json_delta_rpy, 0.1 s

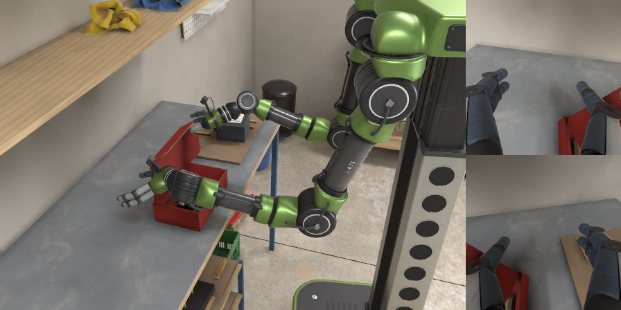R 655 -234 185, 88 -23 -43, -25 -97 0, 110, tips 0 -64 145, 12 63 147, -12 63 147. L 731 137 185, 90 -14 -42, -15 -99 0, 110, tips 0 64 146, 12 -63 146, -12 -63 147. Base. Camera 265 1180 1026, 13 -82 -55, -99 -14 -2

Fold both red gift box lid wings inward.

{"right": {"position": {"x": 0.2, "y": 1.2, "z": 0.0}, "grip": 0.88}, "left": {"position": {"x": 0.4, "y": -1.7, "z": -0.8}, "rotation": {"roll": 0.4, "pitch": -0.2, "yaw": 0.6}, "grip": 0.88}}
